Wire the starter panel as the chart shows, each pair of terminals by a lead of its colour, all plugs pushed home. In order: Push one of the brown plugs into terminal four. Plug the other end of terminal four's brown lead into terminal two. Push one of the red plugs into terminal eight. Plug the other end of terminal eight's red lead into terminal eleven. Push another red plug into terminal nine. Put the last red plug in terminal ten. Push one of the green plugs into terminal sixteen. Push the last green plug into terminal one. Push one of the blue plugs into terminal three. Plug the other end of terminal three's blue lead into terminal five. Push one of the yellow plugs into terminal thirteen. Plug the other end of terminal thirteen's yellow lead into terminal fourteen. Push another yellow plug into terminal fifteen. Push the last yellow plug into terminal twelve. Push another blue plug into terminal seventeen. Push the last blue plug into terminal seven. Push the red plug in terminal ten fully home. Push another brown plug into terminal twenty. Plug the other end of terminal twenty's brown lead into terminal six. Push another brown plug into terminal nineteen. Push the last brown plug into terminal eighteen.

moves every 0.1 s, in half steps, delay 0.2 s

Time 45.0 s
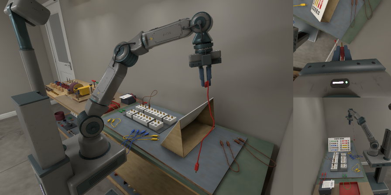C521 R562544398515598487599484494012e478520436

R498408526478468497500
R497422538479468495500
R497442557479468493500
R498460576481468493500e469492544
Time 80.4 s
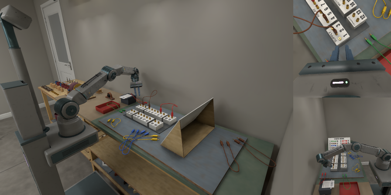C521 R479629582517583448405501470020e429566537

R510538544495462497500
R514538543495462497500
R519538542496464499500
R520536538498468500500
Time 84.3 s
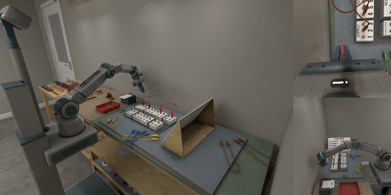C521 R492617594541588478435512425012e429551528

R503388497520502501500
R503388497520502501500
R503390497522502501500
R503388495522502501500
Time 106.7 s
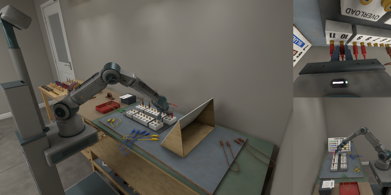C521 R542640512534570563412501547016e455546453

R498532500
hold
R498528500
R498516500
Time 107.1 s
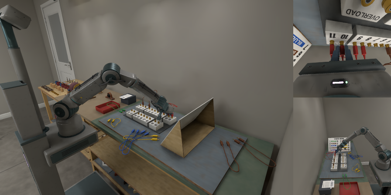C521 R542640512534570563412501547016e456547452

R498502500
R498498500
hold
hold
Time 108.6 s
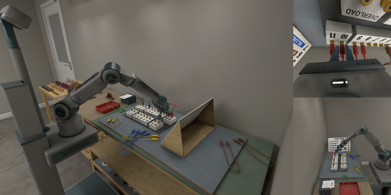C521 R542640512533571562411500546020e455546453

R473408485487492509500
R473406508479486518500
R472406524474482523500
R467414527472482522500
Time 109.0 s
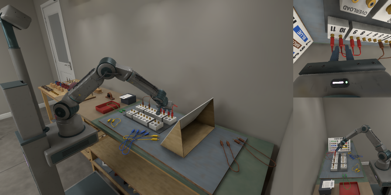C521 R538626509526576559409499542020e447535460

R457434527471480518500
R447456531472478516500
R437478530470478513500
R431494531471476509500
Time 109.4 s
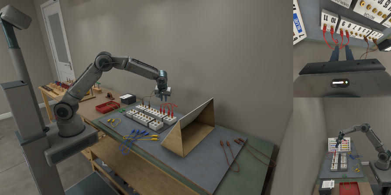C521 R529610514507589544405493530020e442530472

R424510533472474506500
R422520533470474503500
R420526534471474501500
R418530534471474499500
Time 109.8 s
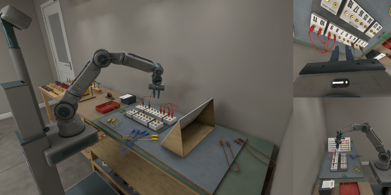C521 R514610521496597525401492514020e436526480

R418534532471474499500
R420532532472472497500
R422532533472472495500
R422532533473474493500
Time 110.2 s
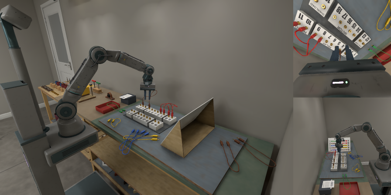C521 R497616528494600502400494497020e428523489

R424530533473474492500
R426530534475472492500
R426530534476472490500
R426530534476472488500
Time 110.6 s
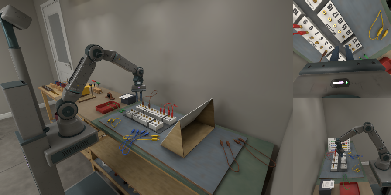C521 R481623535501598482403497478020e420521498

R426530536476472488500
R428530536476472488500
R431532537479470487500
R431534539480468487500
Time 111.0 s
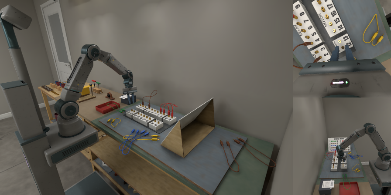C521 R465629543515593467409500458020e412522507

R432536541482468488500
R436538544484468488500
R440538543486470488500
R445534540490472491500
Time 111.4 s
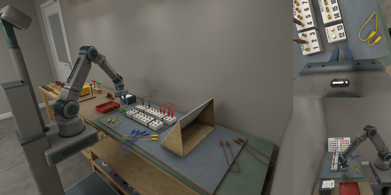C521 R450637551532586460421501438020e404526518

R460528531493476494500
R472520522495482495500
R482514514497490497500
R487510509499494498500
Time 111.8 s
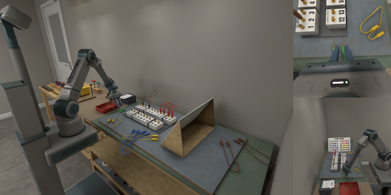C521 R440644559545580461435500424020e398530526

R494506507500496500500
R497504503500496500500
R498502501
hold
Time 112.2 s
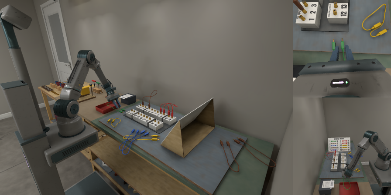C521 R437646561548579463438500421020e397531527

hold
R500500500
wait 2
R513520489498500500500
R524538479e505516515
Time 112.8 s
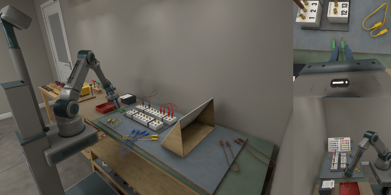C521 R437646561548579463439500421020e396531528

R526540477
R521530482
R513522491
R505514497
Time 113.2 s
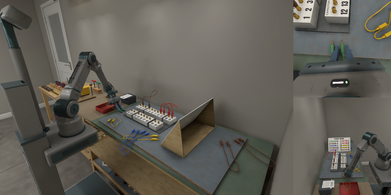C521 R442653557549579462439500421020e398535531

R500506500
hold
hold
R500504500500500500480
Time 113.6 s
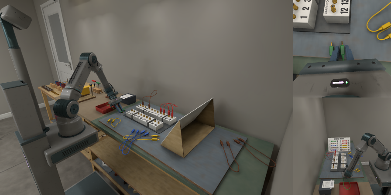C521 R442655557549579462439500421020e398536531

hold
hold
R499504498
hold
hold
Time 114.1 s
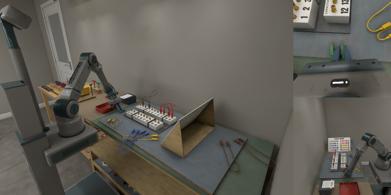C521 R442655557549578462439501421012e398536531

R499470496501500502500
R500436492503502505500
R502410482507504506500
R504404474510506509500
R506400468514508512500
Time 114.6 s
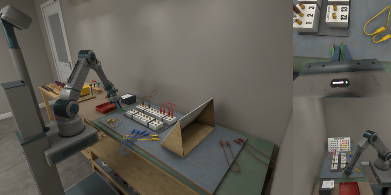C521 R442644555547581464438501422012e398528523

R508398465515508514500
R509400463515510514500
R506400465518510512500
R506400465518510512500
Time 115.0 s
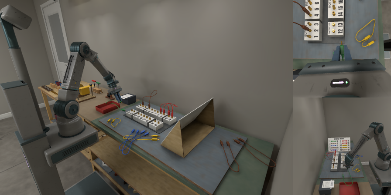C521 R444622548537588471433504426012e396514502

R509398463518510510500
R510398465518510510500
R508398465518510510500
R508398465518510510500
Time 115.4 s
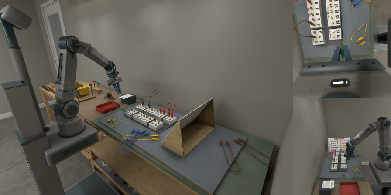C521 R446600540528594481428508431012e389507483

R508398465518510510500
R508398467518510510500
R510398465519512509500
R510398465519512509500
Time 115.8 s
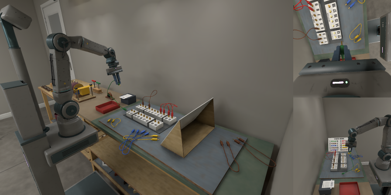C521 R448578533520598493422511438012e382504469

R509400461519512509500
R511412447520514511500
R511428429520516513500
R509456410517516514500
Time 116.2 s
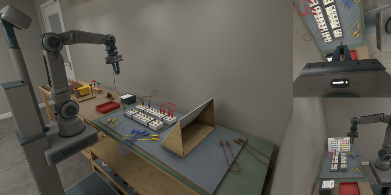C521 R450557524513599505416514447012e376504462

R508482399515516516500
R507500395513516515500
R505510392511516515500
R505512392511516515500
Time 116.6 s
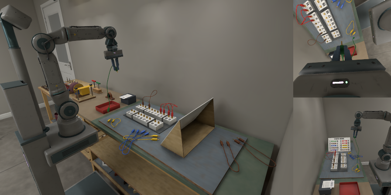C521 R452552503503599516409510459012e371504455

R507514395513516515500
R511528402515518516500
R512548415517520516500
R516574442517520514500
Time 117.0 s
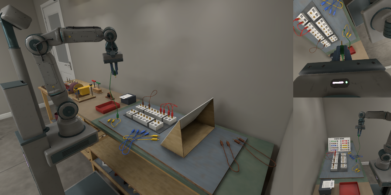C521 R453555481495596526404503471012e369505453

R518594469518520512500
R518604492516520510500
R519606505517520508500
R526604512517520506500
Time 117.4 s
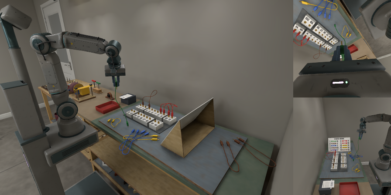C521 R457574473490591539401496485012e376504457

R536598521518522504500
R554574540520526501500
R570544558521528497500
R582514571520528494500
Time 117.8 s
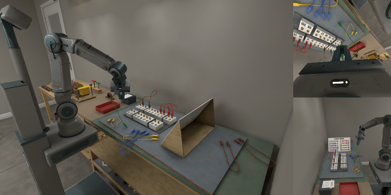C521 R465594478494585553400493501012e391505464

R586498578520528494500
R581504583518530492500
R572524585519530490500
R555548581517528490500
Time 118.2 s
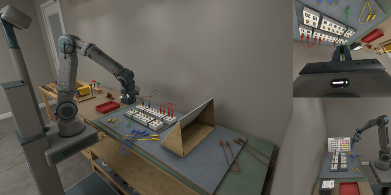C521 R482597493509576564402495521012e402508471

R542570574515526489500
R531582567513524489500
R523586559511522490500
R514588543506516491500
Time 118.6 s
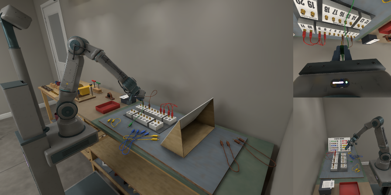C521 R492611509528567569408498539012e411512478

R508584527503510495500e558538543
R503568513
R501548506
R500530500
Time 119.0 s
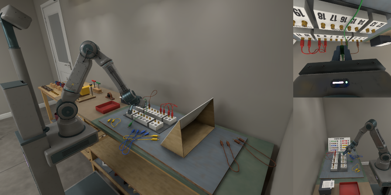C521 R494628515536564568411500546012e423519486

R500520500
R500512502
R500508502
hold
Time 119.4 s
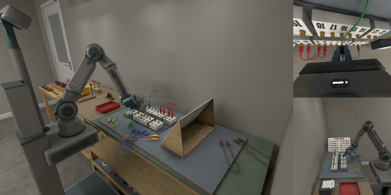C521 R494634515536564568411500546012e427522488

R500502500
hold
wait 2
R500508502
R500514502
